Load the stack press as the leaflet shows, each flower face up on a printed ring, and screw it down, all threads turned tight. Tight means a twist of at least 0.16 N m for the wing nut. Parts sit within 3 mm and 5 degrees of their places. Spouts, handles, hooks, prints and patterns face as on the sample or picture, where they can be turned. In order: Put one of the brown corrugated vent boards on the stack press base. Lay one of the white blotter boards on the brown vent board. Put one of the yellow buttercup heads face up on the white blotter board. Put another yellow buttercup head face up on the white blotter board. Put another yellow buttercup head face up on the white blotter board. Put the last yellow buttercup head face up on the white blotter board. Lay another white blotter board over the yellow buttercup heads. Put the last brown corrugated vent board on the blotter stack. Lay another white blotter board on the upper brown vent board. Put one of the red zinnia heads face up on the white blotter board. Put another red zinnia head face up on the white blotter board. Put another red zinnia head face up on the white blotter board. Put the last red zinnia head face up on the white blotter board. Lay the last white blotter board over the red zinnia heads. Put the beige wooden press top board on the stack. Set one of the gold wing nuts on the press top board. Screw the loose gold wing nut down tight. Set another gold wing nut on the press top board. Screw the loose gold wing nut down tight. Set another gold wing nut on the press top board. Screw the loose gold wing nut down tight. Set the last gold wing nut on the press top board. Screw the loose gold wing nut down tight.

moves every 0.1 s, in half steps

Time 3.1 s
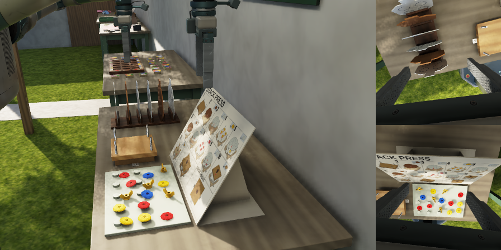C522 R508564492500600500511500401128e463483420 L435572618500600500511500401128e355510649

Re512476504 Le503458501
Re512476507 Le503458501
Re512478507 Le506458501
Re512478507 Le506458501
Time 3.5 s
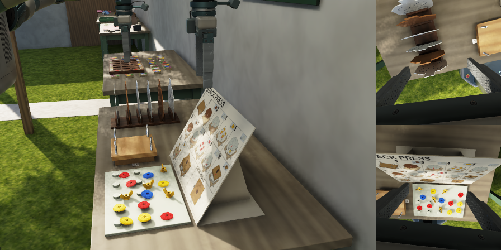C522 R508565492500600500511500401128e465478420 L435573618500600500511500401128e355503649

R499496498e512478507 Le506454501
Re510476508 Le507452500
Re510480508 Le507456500
Re507484507 L496496498e509460499
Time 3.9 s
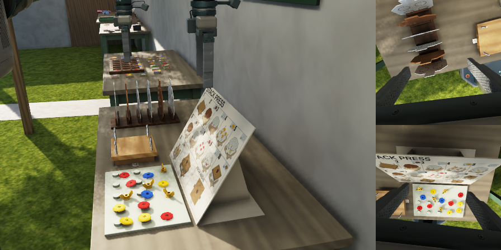C522 R508564492500600500511500401128e467473421 L435573618500600500511500401128e356496650

Re507488507 Le509466499
Re507488507 Le509468499
hold
R496496498e504492507 Le509474499
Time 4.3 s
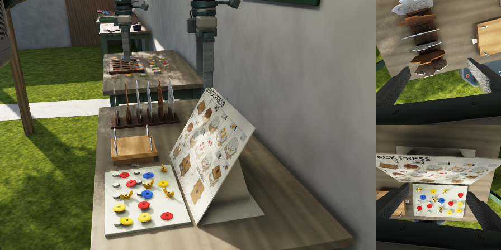C522 R508564492500600500511500401128e468470421 L435572618500600500511500401128e357491650

Re504494507 Le509476499
L498494497
Re504498507 Le509480499
hold
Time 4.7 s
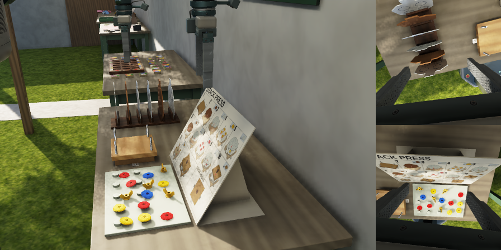C522 R508564492500600500511500401128e468469421 L434572618500600500511500401128e357489650

hold
hold
hold
hold
B498507504
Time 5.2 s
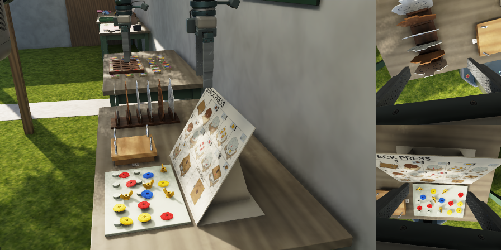C522 R508564492500600500511500401128e468468421 L434572618500600500511500401128e357488650

B494520510
B489534517
B485543522
B484546525
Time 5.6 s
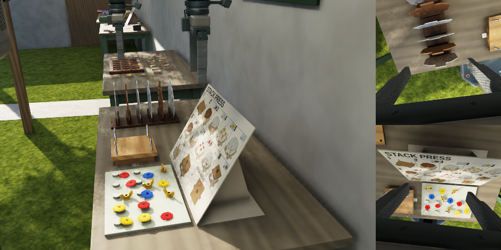C522 R502565510499600500515501401128e465468439 L423572633499600500515501401128e343488662

B485543523
B488534518
B493521511
hold
